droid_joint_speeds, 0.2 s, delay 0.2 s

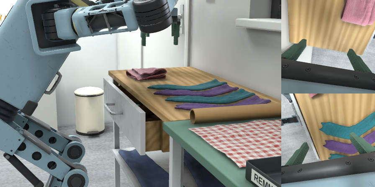R joints 132 48 -74 118 106 -104 -17, 437 -199 950, 0 5 -100, 100 1 0, 110. L joints 132 34 -77 89 99 -102 -33, 558 166 950, 0 -11 -99, -100 1 0, 110. Torso joints 285. Base. Camera 1 -1548 1085, 25 94 -22, 97 -26 0

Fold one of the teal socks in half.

[0.00, 0.00, 0.00, 0.00, 0.00, 0.00, 0.00, 0.00, 0.00, 0.00, 0.00, 0.00, 0.00, 0.00, 0.00, 0.00, 0.000, 0.005, -0.153, 0.00]
